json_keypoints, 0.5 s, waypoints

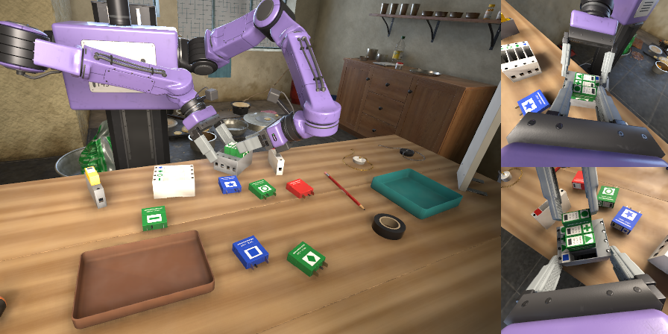R 382 268 40, 43 52 -74, 77 -64 0, 89. L 430 325 79, -55 -64 -53, -76 65 0, 44. Camera 1096 146 382, -85 25 -47, 24 97 7
{"right": {"points": [330.6, 206.1, 128.3, 340.4, 303.4, 39.8, 424.3, 233.0, 39.5]}, "left": {"points": [496.3, 401.8, 142.6, 405.7, 345.3, 79.1, 454.2, 303.8, 79.0]}}

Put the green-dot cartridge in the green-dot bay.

{"right": {"points": [330.8, 206.1, 128.2, 345.0, 299.6, 39.6, 420.0, 236.6, 39.3]}, "left": {"points": [495.6, 401.7, 120.6, 410.3, 340.9, 57.1, 448.1, 308.4, 56.9]}}
